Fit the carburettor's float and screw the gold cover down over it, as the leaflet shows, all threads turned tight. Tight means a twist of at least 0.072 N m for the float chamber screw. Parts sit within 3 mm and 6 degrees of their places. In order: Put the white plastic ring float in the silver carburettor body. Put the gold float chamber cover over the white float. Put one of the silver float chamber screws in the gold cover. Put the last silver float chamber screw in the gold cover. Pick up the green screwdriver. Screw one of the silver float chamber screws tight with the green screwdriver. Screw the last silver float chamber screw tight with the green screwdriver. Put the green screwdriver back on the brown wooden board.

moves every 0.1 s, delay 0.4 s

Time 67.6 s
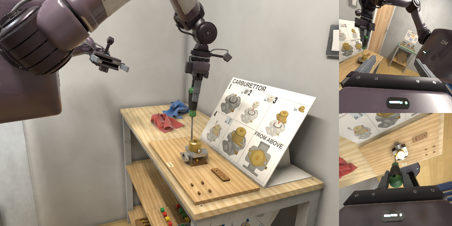C516 R521554464488599499507500400032e495463397 L447529498545507411417467455110e342532527

R498499499500444500500e493496506
R498499498501444500500e499499500
R499500497500445501500e502501496
R500501498500464501500
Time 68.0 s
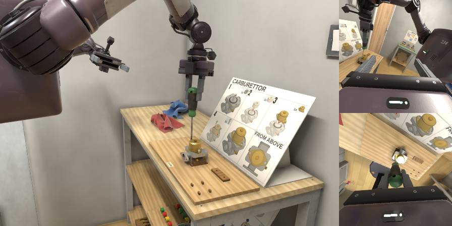C516 R521554464494599489586500449032e493464403 L447529498545507411417467455110e342532527

R499502498500490500500
R499502499500510500500
R500501499500522500500
R500501499500536500500
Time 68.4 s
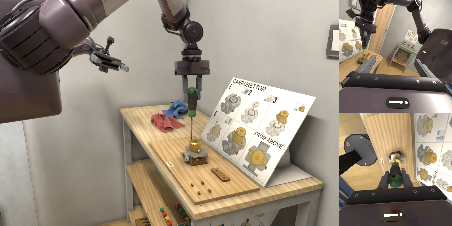C516 R520554464503599488598500522032e492462403 L447529498545507411417467455110e342532527

R501501498501548500500
R501501498501554500500e507511501
R501501498501555500500
R501501497500555500500e507507495
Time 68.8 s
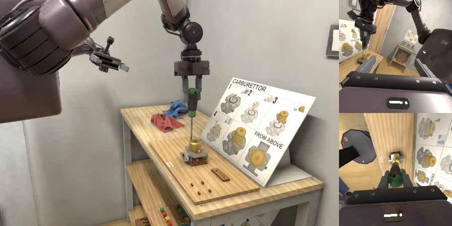C516 R520555464504599488597500526032e493464403 L447529498545507411417467455110e342532527

R501501497501556500500
R500501497500556500500e510505487
R500501497500555500500
R500501497500554500500
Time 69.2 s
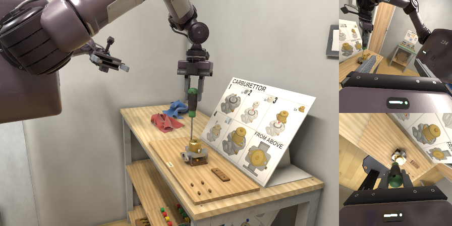C516 R521555464494599489587500451032e496468403 L447529498546507411417467455110e342532527

R500501497500553500500e510508482
R500501497500553500500
R499501497500554500500e510510482
R499501497500554500500e508507484
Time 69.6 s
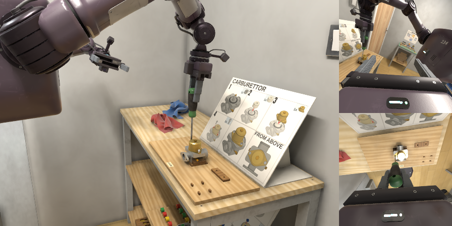C516 R521555464488599497521500402032e501471396 L447529498545507411417467455110e342531527

R499501497500553500500e504503488
R499501498500553500500
R499501498500554500500e501500495
R499501498500555500500e497492500
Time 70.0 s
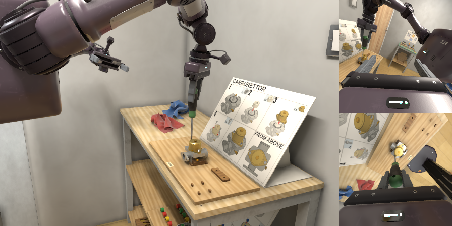C516 R521555463490599507443500418032e505474387 L447529498545507411417467455110e342532527

R498501498500555500500e497494504
R498501499499555500500e495494509
R499501499499555500500e496497512
R499501499500554500500e497499515
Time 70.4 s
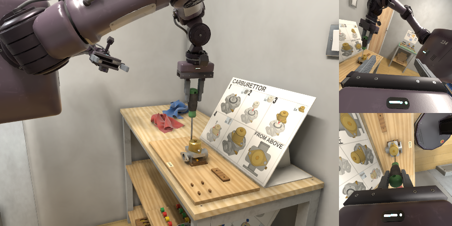C516 R520555463497599512403500476032e507475381 L447529498545507411417467455110e342532527

R499501499500554500500e495498517
R499501498500540501500
R499501498500518501500
hold
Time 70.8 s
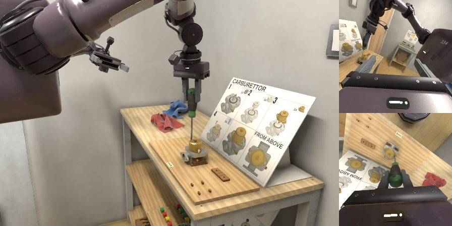C516 R520555463507599510418500557032e505473384 L447529498545507411417467455110e342532527

hold
R499501498500499500500
R499499498500494500500
R500498498500485500500
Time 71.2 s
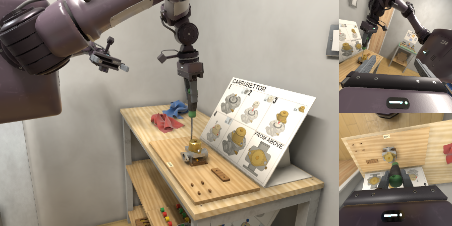C516 R520555463512599504471500596032e504472388 L447529498545507411417467455110e342532527

R500497498500468500500
R500497498500452500500
R501498497500445500500e499494492
R500499497500444500500
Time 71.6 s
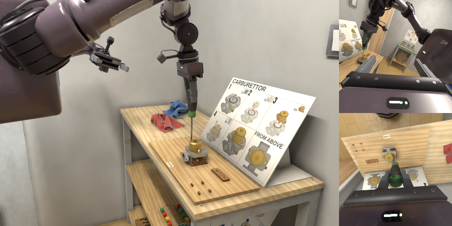C516 R520555463512599504470500595032e504472387 L447529498545507411417467455110e342532527

R501499498500444500500
R501500499500444500500e495492504
R501499499500444500500
R501499499500443499500
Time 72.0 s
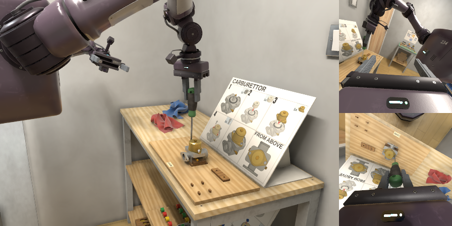C516 R520555463507599510417500556032e504470383 L447529498545507411417467455110e342532527

R500499499500443499500e489490518
R500499499500444500500
R501499499500445500500e485489524
R501499500500446500500
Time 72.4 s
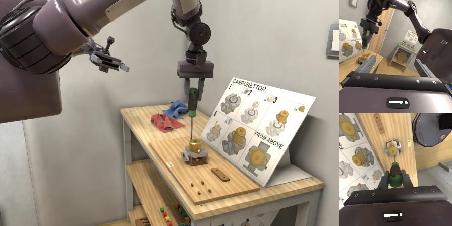C516 R521555463496599512403499474032e502467383 L447529498545507411417467455110e342531527

R500499499500446500500e492502523
R499500499501446500500e499511520
R499500499501446500500e500512519
R499499500500445500500e498510520
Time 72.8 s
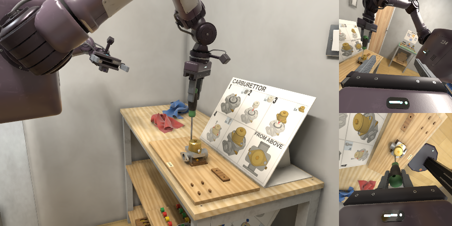C516 R521555463488599505457499410032e497462391 L447529498545507411417467455110e342532527

R498500499500444500500e494505519
R498500499500443500500e491500515
R499499499500443500500e491497510
R499499498500443500500e494497506
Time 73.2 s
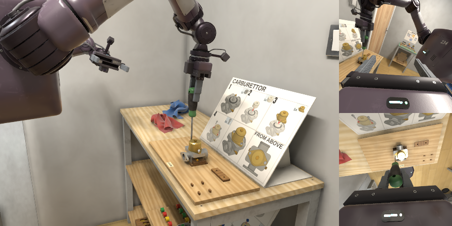C516 R521555464488599495537500407032e495464399 L447529498545507411417467455110e342532527

R498499498500444500500e498498501
R498500498500446500500e501499497
R499501498500465501500
R500502498500489501500
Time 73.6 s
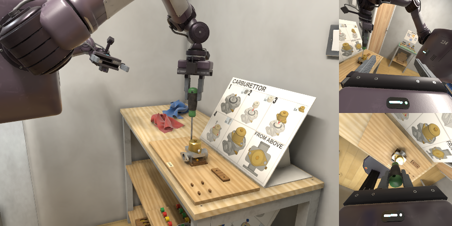C516 R521555464496599488595500469032e492464404 L447529498545507411417467455110e342532527

R500501498500509500500
R500501499500523500500
R500501499500536500500
R500501498500548500500
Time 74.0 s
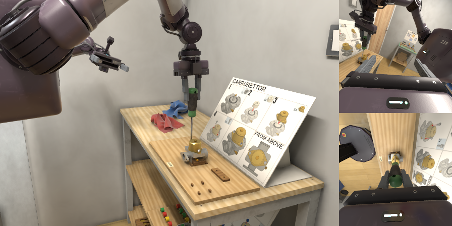C516 R520555464505599488592500540032e492462403 L447529498545507411417467455110e342532527

R501501498501554500500e507511501
R501501497501555500500e505507499
R501501497500555500500e507507495
R500501497500555500500e509506491
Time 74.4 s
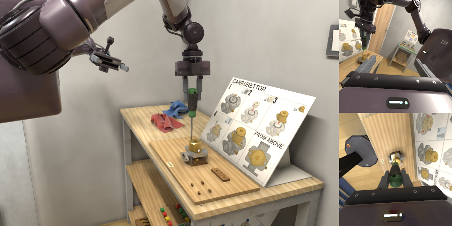C516 R520555464501599487600500510032e493465404 L447529498545507411417467455110e342532527

R500501497500555500500
R500501497500555500500e512509484
R500501497500555500500e510506483
R500501497500555500500
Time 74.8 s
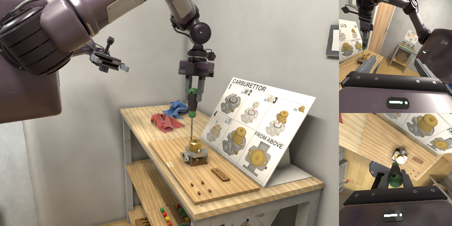C516 R521555464492599490581500442032e497468402 L447529498546507411417467455110e342532527

R499501497500554500500
R499501497500553500500e510511483
R499501497500552500500e505503486
R499501497500552500500
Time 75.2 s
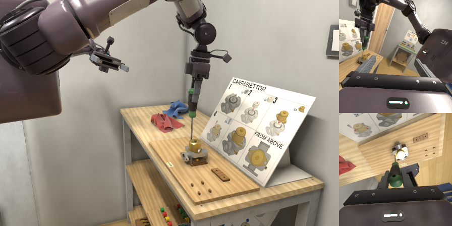C516 R521555463487599500500500400032e502471394 L447529498545507411417467455110e342532527

R499501498500553500500e503503492
R499501498499554500500e501500496
R499501498499555500500e498496500
R499501498500555500500e497495503
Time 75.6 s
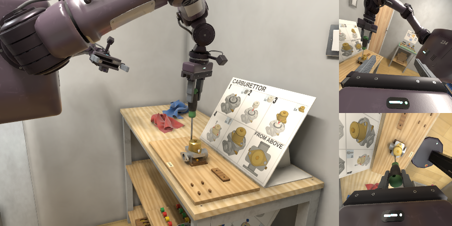C516 R521555463491599509427500432032e506475385 L447529498545507411417467455110e342532527

R499501498500555500500e496494508
R498501499499555500500
R499501499499554500500e495496515
R499501499500554500500e494496518
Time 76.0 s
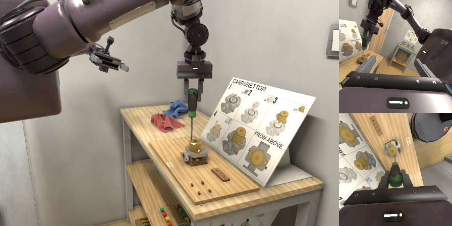C516 R520555463501599513400500507032e507475381 L447529498545507411417467455110e342532527

R499501498500540500500
R499501498500518500500
hold
hold
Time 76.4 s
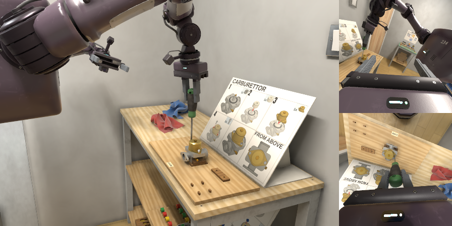C516 R520555463510599508439500579032e505473385 L447529498545507411417467455110e342532527

hold
R499499498499494500500e497496502
R500498498499485500500e495491500
R500497498500469500500
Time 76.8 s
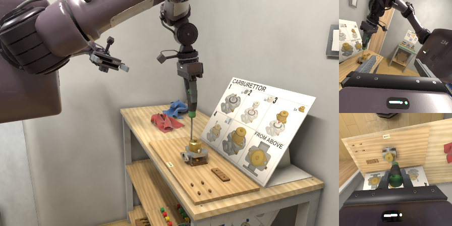C516 R520555463512599504472500596032e504473388 L447529498545507411417467455110e342532527

R500497497500455500500
R500498497500449500500
R501499498500449500500
R501499499500449500500e497494499
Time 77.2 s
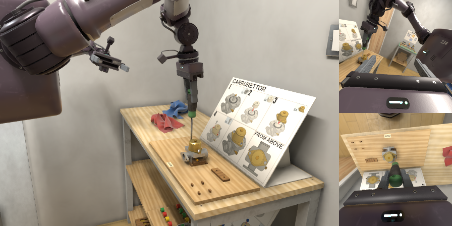C516 R520555463512599505462500592032e504471387 L447529498545507411417467455110e342532527

R501499499500448500500
R500499498500448500500
R501499498500448500500
R501499499500448499500e498501513
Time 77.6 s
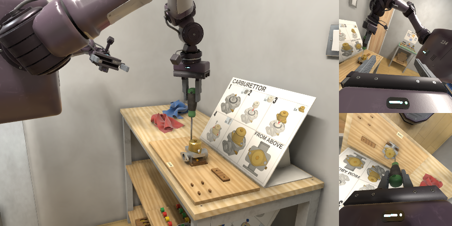C516 R520555463506599511414500551032e504469382 L447529498545507411417467455110e342532527

R500500499500448499500e500505515
R500500499500448500500e498505518
R500500499500448500500
R500500500500448500500e492498523
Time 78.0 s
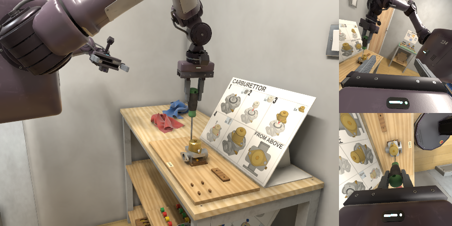C516 R520555463496599512403499475032e502466383 L447529498545507411417467455110e342532527

R500499499500449500500
R500499499500448500500e490499523
R499500499501452499500
R499501499500472500500
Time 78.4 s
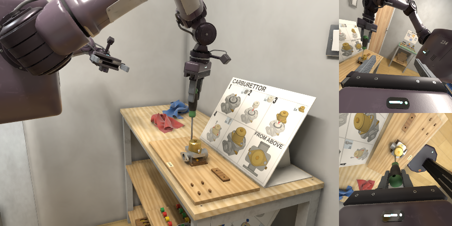C516 R521555463489599506451499413032e500467390 L447529498546507411417467455110e342532527

R500502498500494500500
R500501498501508500500
R500501497500515500500
R500501498500521500500
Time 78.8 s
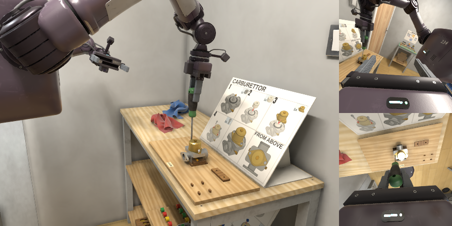C516 R521555464488599496527500404032e496465398 L447529498545507411417467455110e342531527

R500501498500526500500
R500501497500536500500
R500501497500545500500e512511483
R500501497500549500500
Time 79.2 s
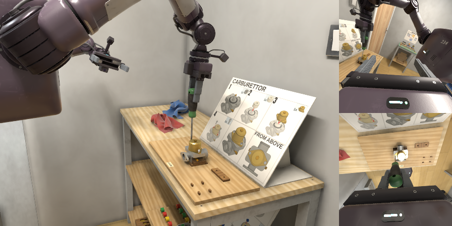C516 R521555464488599496530500405032e497466398 L447529498545507411417467455110e342532527

R499501497500549500500
R499501497500549500500e510512485
R499501497500550500500e506507488
R499501498500550500500e502501491
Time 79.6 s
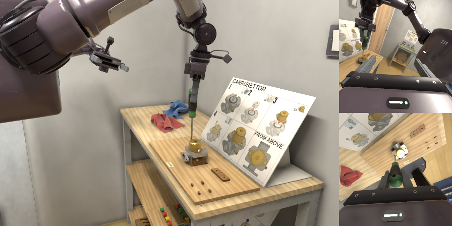C516 R521555463488599503477500403032e502470392 L447529498546507411417467455110e342532527

R499501498500548500500
R499501498500543500500e502504498
R499501498500538500500e499498501
R499501498500533500500
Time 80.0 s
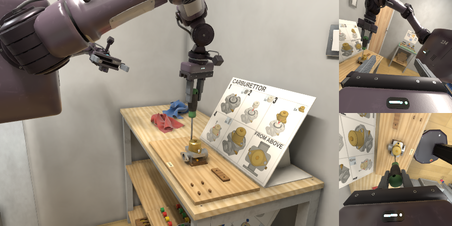C516 R521555463492599510422500437032e506474384 L447529498545507411417467455110e342532527

R499501498500529500500
R499501498500524501500e499500507
R499501498499519501500
R499501498499511500500
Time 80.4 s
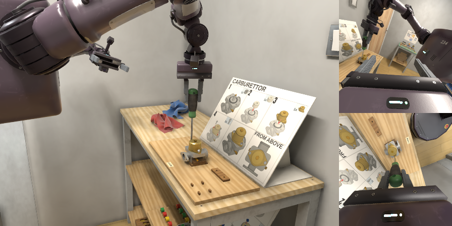C516 R520555463501599513400500508032e506474381 L447529498545507411417467455110e342532527

Re499499504
hold
hold
R500496498500494501500
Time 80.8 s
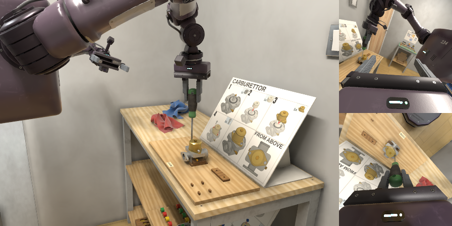C516 R520555463506599512410500543032e506474382 L447529498545507411417467455110e342532527

R500492498499485501500
R500486498499471500500e494490502
R500483499500458500500e492486501
R500481499500450500500e491485504
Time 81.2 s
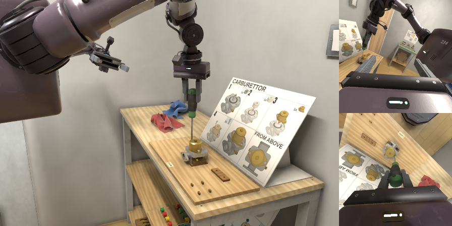C516 R520555463506599512411500546032e506473382 L447529498545507411417467455110e342532527

R501482498500446500500e490485508
R503488494500444500500e489486509
R504495489500444500500e489487510
R505498487501444500500e489488511
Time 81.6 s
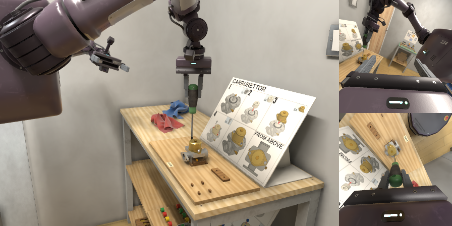C516 R520550463500599512400500506032e504469381 L447529498545507411417467455110e342532527

R505499487501444500500e487487514
R504499487500444500500
R503499487500444499500
R503499487500446499500e492496514
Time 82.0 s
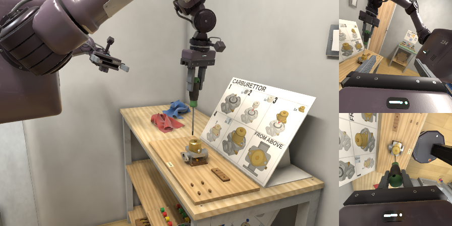C516 R522545461491599508429499429032e499463384 L447529498545507411417467455110e342532527

R503499487500447500500e500505511
R504500487500446501500e502506508
R504501487500445500500e500502505
R501503489500446500500e497498504
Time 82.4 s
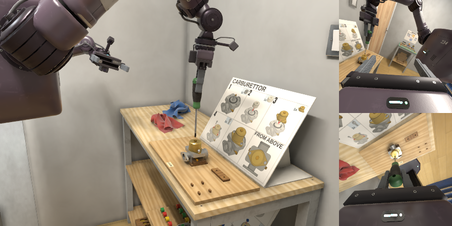C516 R524545456488599499508500400032e493457390 L447529498545507411417467455110e342532527

R499505493500448500500e499500503
R499506496500456500500e501501502
R499508498500466500500e503504501
R500506498500476500500e503505501
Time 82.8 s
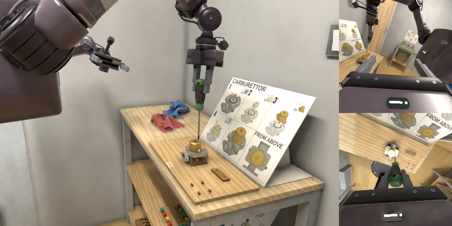C516 R526545451493599490579500438032e493457392 L447529498545507411417467455110e342532527

R500503498500486500500
R499501498500493501500
hold
hold
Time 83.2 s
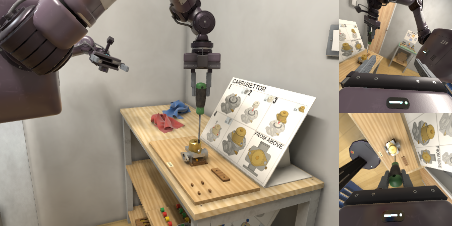C516 R525548449501599487600499501032e493457391 L447529498545507411417467455110e342532527

R500499499
hold
hold
hold
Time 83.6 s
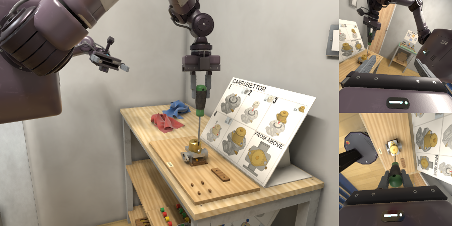C516 R525550449502599487599500515032e493458391 L447529498545507411417467455110e342532527

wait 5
R500503498
R500507499
R500509499501500499500
R500509499e507508502
R500507498e508510502
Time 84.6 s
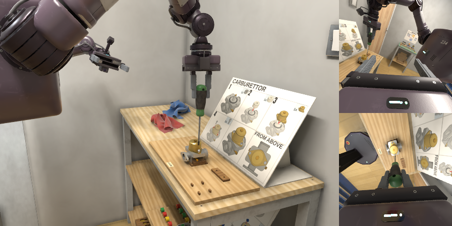C516 R525550449502599487599500515032e493458391 L447529498545507411417467455110e342532527

R500504498e506508503
R500502499e503505503
hold
hold
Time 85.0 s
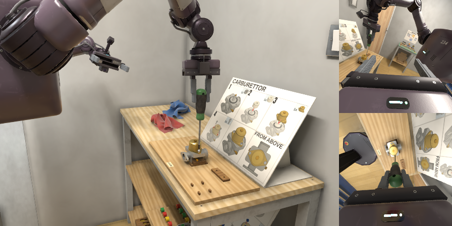C516 R525553450502599488599499515032e495460391 L447529498545507411417467455110e342532527

R500501498500522500500
R500501497501545500500
R500501497501553500500
R501501497500554500500e507510498
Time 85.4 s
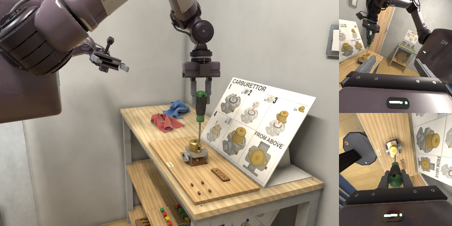C516 R526554449502599487599500515032e497461391 L447529498545507411417467455110e342532527

R500501497500554500500
R500501497500554500500e507507491
R500501497500554500500e506505489
R500501497500554500500
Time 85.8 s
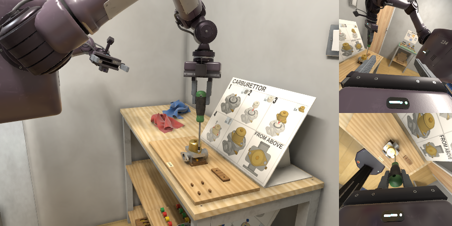C516 R526554449496599488592500462032e500466390 L447529498546507411417467455110e342532527

R500501497500553500500e507508484
R500501497500553500500
R499501497500553500500e507510483
R499501497500553500500
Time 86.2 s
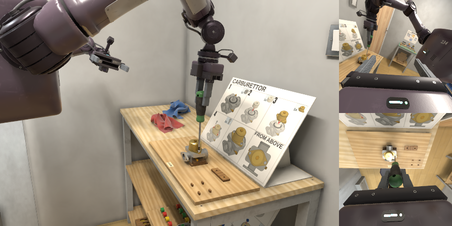C516 R526554449489599494544500410032e503468385 L447529498545507411417467455110e342532527

R499501497500554500500e503505486
R499501497500554500500
R499501498499553500500e503507492
R499501498499553501500e501502497
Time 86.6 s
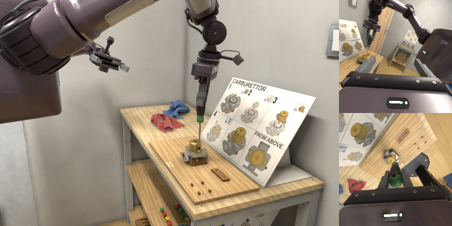C516 R526554449489599506456500410032e506472375 L447529498545507411417467455110e342532527

R499501498500553501500e499498500
R498501498500553500500e499498503
R498501498500553500500e498495508
R498501499499553501500
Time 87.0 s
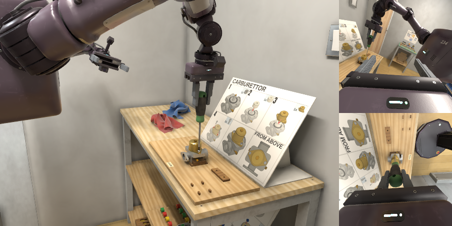C516 R526554448497599512404500472032e507475368 L447529498545507411417467455110e342532527

R499501499499554501500e498495516
R499501499500550501500e496492517
R499501498500531500500
R498501498500510500500
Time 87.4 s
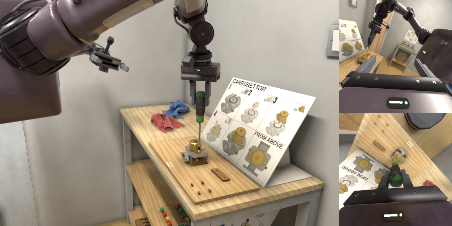C516 R525555448506599512409500541032e506473368 L447529498545507411417467455110e342532527

R499501498
hold
R500500498500499501500
R499499498500494501500
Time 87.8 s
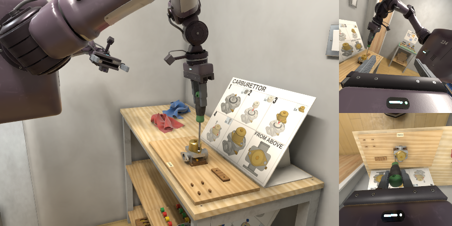C516 R525555449512599505464500593032e505471373 L447529498545507411417467455110e342532527

R499498498500485501500
R499497498500468500500
R500498498500452500500e498495494
R500498498499445501500
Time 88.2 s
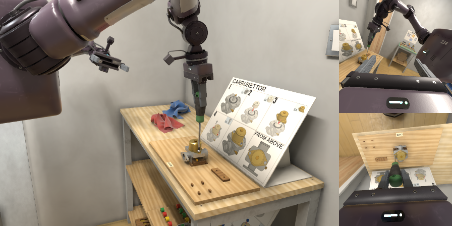C516 R525555449512599505465499594032e506471373 L447529498545507411417467455110e342532527

R500499498499444500500
R501500498500444500500e496494501
R501500498500444500500
R500500499500444500500e494490512
